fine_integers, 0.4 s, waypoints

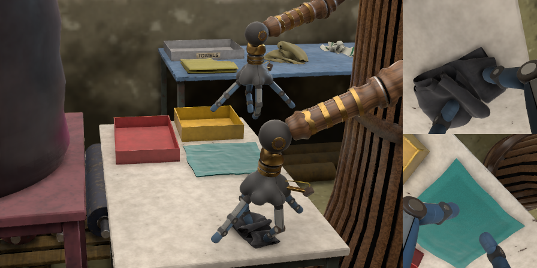R 246 -328 161, 0 0 -100, 2 100 0, 49, tips 0 -35 179, 146 0 157, 0 34 178, -146 0 157. L 395 266 32, 6 -14 -99, -39 91 -15, 57, tips 0 39 178, 146 0 158, 0 -38 178, -143 0 161. Base. Camera 815 1563 808, -18 -92 -35, -98 19 1
24635,-32795,16149,-304,-31395,7,4918,0,-3453,17897,14600,1,15749,-28,3425,17845,-14613,2,15743,39486,26577,3172,-6165,30368,-2348,5699,0,3900,17837,14551,0,15808,-18,-3760,17806,-14256,2,16062,0,0,0

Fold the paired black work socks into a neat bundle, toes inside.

24635,-32777,16152,-304,-31397,-2,4952,0,-3487,17889,14695,1,15700,-27,3461,17859,-14629,2,15777,39714,26012,3118,-6133,30276,-2799,4503,0,3152,17938,14551,0,15708,-18,-3068,17927,-14556,2,15762,-3,2,1
